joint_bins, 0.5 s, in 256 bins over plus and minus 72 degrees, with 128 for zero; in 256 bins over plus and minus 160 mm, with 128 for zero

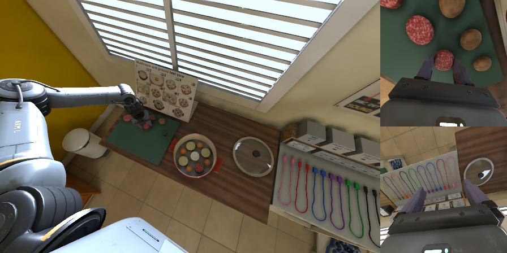R joints -10 135 5 103 -70 41 117, 413 -491 1196, 0 0 -100, 0 100 0, 94. L joints 88 69 -122 97 -57 -4 -15, 402 459 822, 0 0 -100, 75 -66 0, 47. Torso joints 765. Base. Head 29 64. Camera 214 30 1557, 38 21 -90, 48 -88 0

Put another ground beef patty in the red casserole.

128 128 128 128 128 128 128 255 139 127 139 149 106 127 150 116 128 128 128 128 128 128
